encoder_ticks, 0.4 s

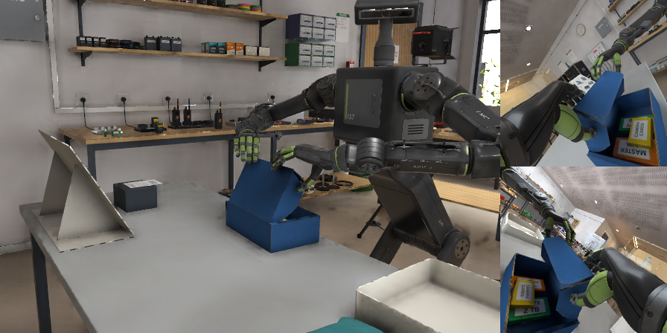R joints 49 57 -67 116 108 -13 -44, 451 -56 962, 30 59 -75, 33 68 66, 62, tips 17 8 125, 21 86 126, 4 85 125, -12 86 121, -28 88 109. L joints 29 66 -45 121 111 -16 -46, 438 125 963, 34 -55 -76, -42 63 -65, 62, tips 16 -9 124, 21 -87 125, 4 -86 125, -13 -86 122, -27 -88 109. Torso joints 418. Base. Camera 1013 1016 1202, -45 -87 -20, -89 46 1
2610,2700,1280,3366,3281,1903,1544,62,17,8,125,21,86,126,4,85,125,-12,86,121,-28,88,109,2373,2799,1533,3421,3305,1863,1520,62,16,-9,124,21,-87,125,4,-86,125,-13,-86,122,-27,-88,109,418,0,0,2048

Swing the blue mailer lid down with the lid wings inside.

2565,2693,1328,3362,3329,1875,1475,61,17,9,125,21,86,126,4,85,125,-12,87,121,-28,88,109,2333,2787,1571,3416,3356,1844,1452,61,16,-8,125,21,-84,125,4,-86,125,-13,-86,122,-27,-87,109,418,0,0,2048
